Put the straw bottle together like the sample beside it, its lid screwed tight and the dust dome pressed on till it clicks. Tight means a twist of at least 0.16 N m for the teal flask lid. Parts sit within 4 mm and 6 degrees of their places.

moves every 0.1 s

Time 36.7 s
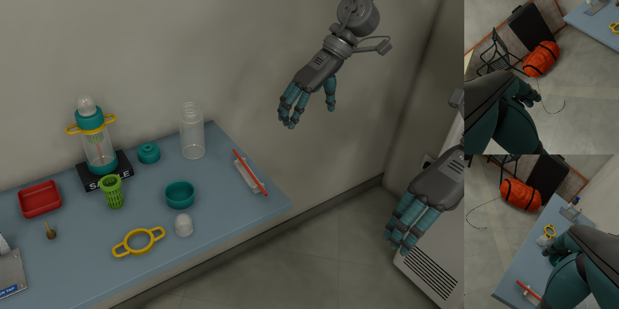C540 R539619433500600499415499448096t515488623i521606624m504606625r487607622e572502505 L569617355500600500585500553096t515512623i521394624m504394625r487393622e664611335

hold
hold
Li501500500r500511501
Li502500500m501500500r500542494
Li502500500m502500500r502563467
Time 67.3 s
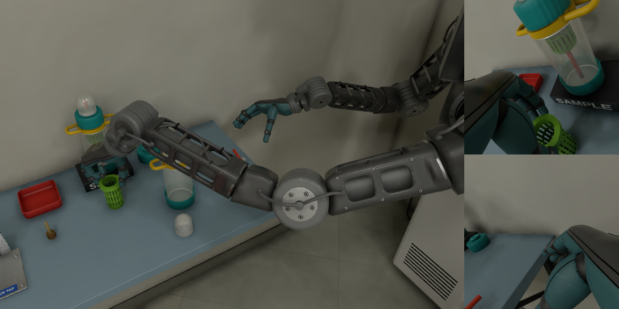C540 R509671491443557441428500569096t515488623i521606624m504606625r487607622e640668528 L424658422499600500597501476043t515484624i524426625m507425625r490459558e528628379

L501479500500501500500
L501465501500503500500
L503457500500504499500t500485498r500499500
L506450501500506500500
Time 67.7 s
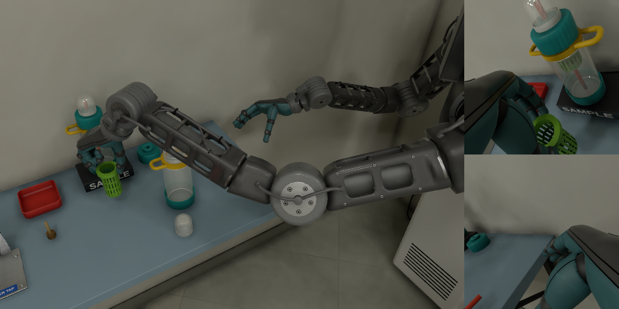C540 R509671491443557441428500569096t515488623i521606624m504606625r487607622e640668528 L425645423500600500596500472043t515484624i524426625m507425625r490458556e526623379

L510450501500507500500
L515452501500508500500
L520454501500509499500
L528458502500511499500
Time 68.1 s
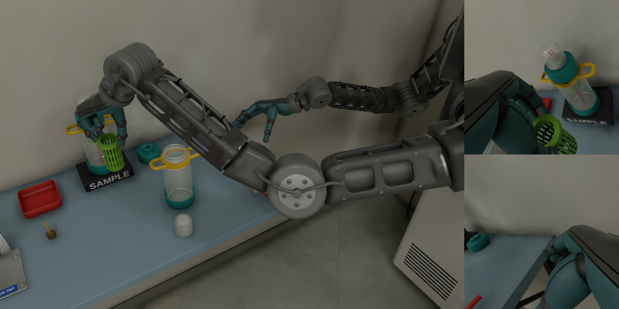C540 R509671491443557441428500569096t515488623i521606624m504606625r487607622e640668528 L430624423500600500592501461043t515484624i524426625m507425625r490457556e525617377

L535464503500513500500
L542474504499514500500e502506485
L546483504499514499500
L547492504500514499500
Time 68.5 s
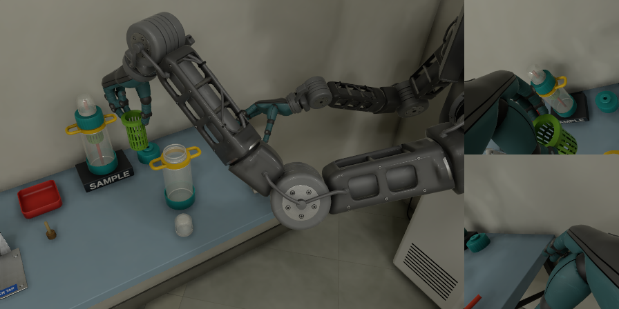C540 R509671491443557441428500569096t515488623i521606624m504606625r487607622e639668528 L447611424499600500583501444043t515484624i524426625m507425625r490457556e526619372

L545498504500514499500
L536502504500511498500
L525503503500508498500
L512502501
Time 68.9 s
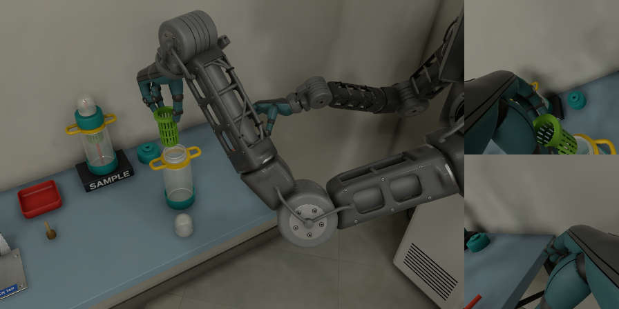C540 R510671491443557441428500569096t515488623i521606624m504606625r487607622e639668528 L462611426499600500573500431043t515484624i524426625m507425625r490457556e528626368

L504501500
hold
hold
hold
hold
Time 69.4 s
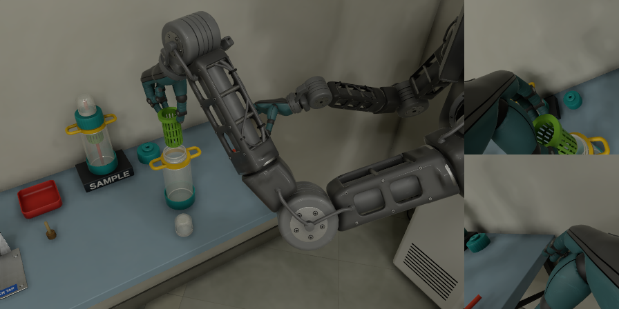C540 R509671491443557441428500569096t515488623i521606624m504606625r487607622e639668528 L463611426500600500572500431043t515484624i524426625m507425625r490457556e528626368

L500509501500500501500
L501518502
L501525501500500501500
L501527501
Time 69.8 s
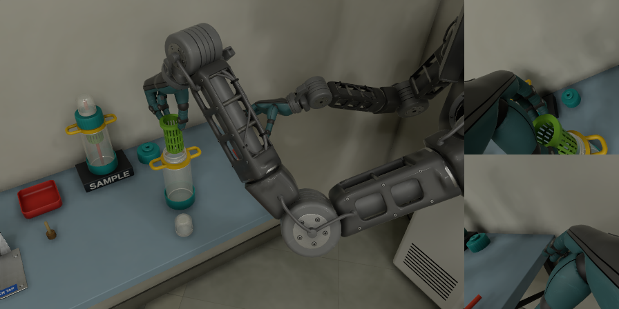C540 R509671491443557441428500569096t515488623i521606624m504606625r487607622e639668528 L463616426499600500572501431043t515484624i524426625m507425625r490457556e531630366

L500528500
L500528500
L500527500
L500525500500501500500
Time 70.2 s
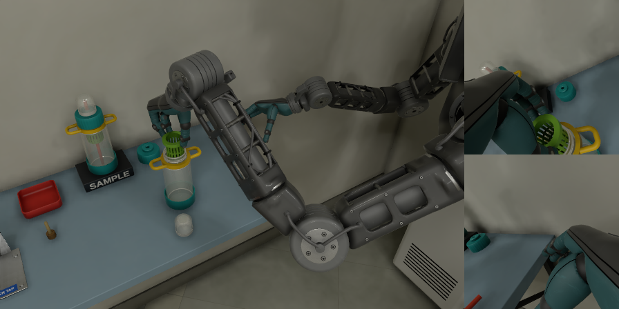C540 R509671491443557441428500569096t515488623i521606624m504606625r487607622e639668528 L463630426498600500572501431043t515484624i524426625m507425625r490457556e535637363

L500518500
L500512500
hold
hold
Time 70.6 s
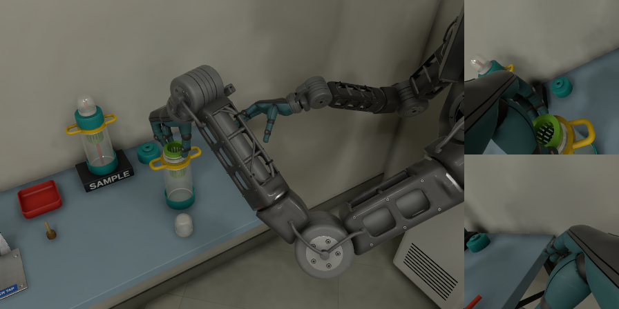C540 R509671491443557441428500569096t515488623i521606624m504606625r487607622e639668528 L463635426498600500572501430043t515484624i524426625m507425625r490457556e537639362

hold
Lt501489498i500505499m499506498
Lt500496500i500502500m500502500
Lt500501500i500499500m500499500
Lt500503500i500497500m500497500
Lt500504500i500495500m500495500
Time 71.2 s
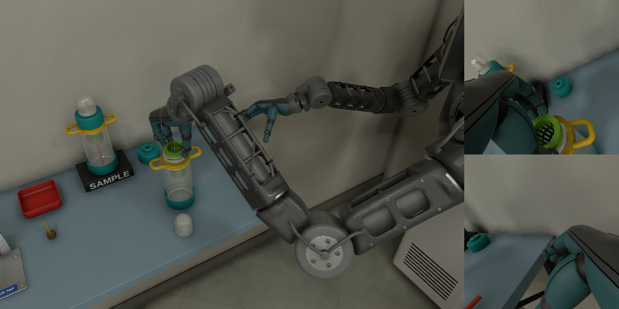C540 R509671491443557441428500569096t515488623i521606624m504606625r487607622e640668528 L463635426498600500572501430048t515487624i524424625m506422625r490457556e537639362

hold
Lt500501500i500496500r500501503
Lt500499500r500502506
L500499500t500504500i500493500m500494500r500502507
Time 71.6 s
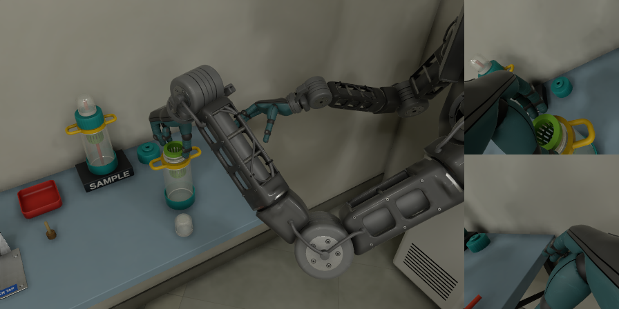C540 R509671491443557441428500569096t515488623i521606624m504606625r487607622e640668528 L463635426498600500572501430054t515488624i524420625m506419625r490459559e537639362

L500490500500499500500t500514500i500485500m500485500r500501505
L498479503500497500500t500513500r500500504
L490474515500493500500
L482475528500489500500
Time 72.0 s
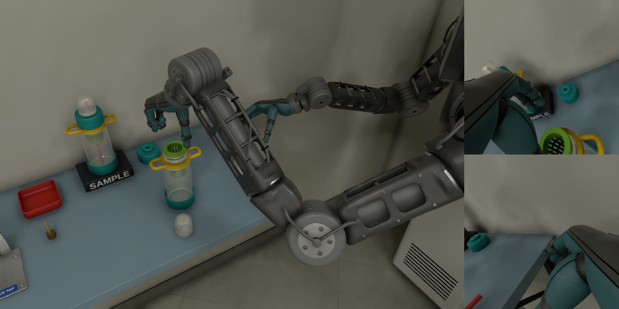C540 R509671490443557441428500569096t515488623i521606624m504606625r487607622e639668528 L461627430499600500577501436081t515501624i524405625m506405626r490459565e533635366

L477480537500488500500
L475487541500488500500
L473498543501489501500
L473509542501490501500
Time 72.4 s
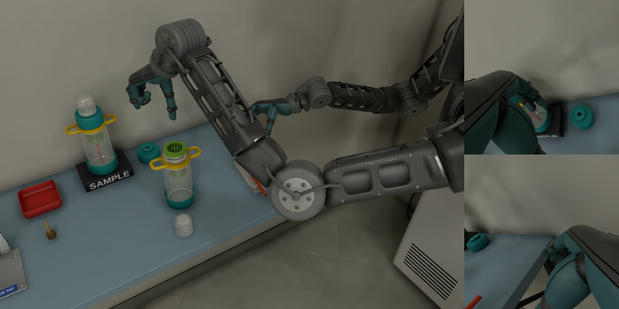C540 R509671491443557441428500569096t515488623i521606624m504606625r487607622e639668528 L450623448499600500586500449082t515502624i524405625m506405625r490459566e527625382

L476522538500491500500
L479531534500492500500
L483540527501493501500
L487546520501494501500
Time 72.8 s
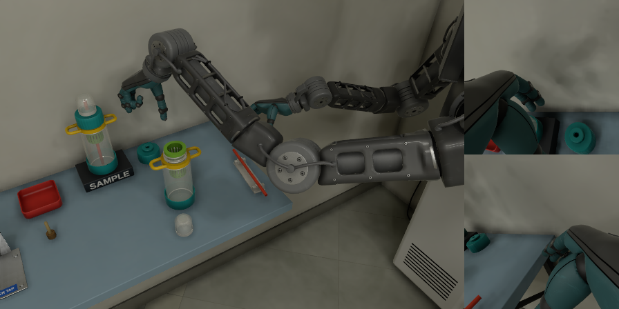C540 R509671491443557441428500569096t515488623i521606624m504606625r487607622e639668528 L442637462500600500591500459082t515502624i524405625m506405625r490459566e527622395

L491549513500495501500
L494546510500496501500
L496538506
L498527503501499500500
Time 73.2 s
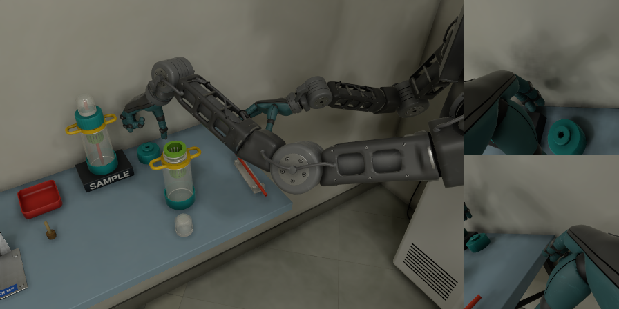C540 R510671491443557441428500569096t515488623i521606624m504606625r487607622e639668528 L440653465500600500593500463082t515502624i524405625m506405625r490459566e530626399

L499514500
L500504500500499500500
L500500500
hold
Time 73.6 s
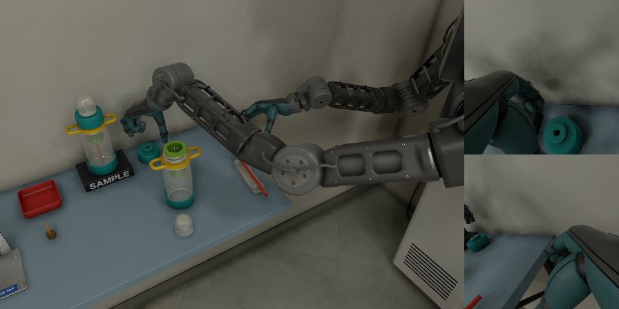C540 R509671491443557441428500569096t515488623i521606624m504606625r487607622e639668528 L440657465500600500593500464082t515502624i524405625m506405625r490459566e531628399

hold
Le496494492
L500501500e492489486
Le491486485
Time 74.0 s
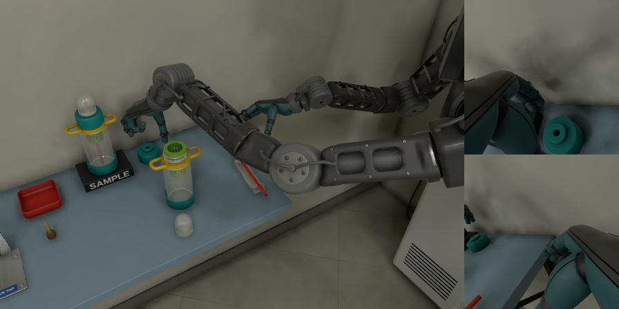C540 R509671491443557441428500569096t515488623i521606624m504606625r487607622e640668528 L440657465499600500593500464082t515502624i524405625m506405625r490459566e529625396

L500501499e492487487
L501501500e492485488
Le492484489
L500501500e493483490
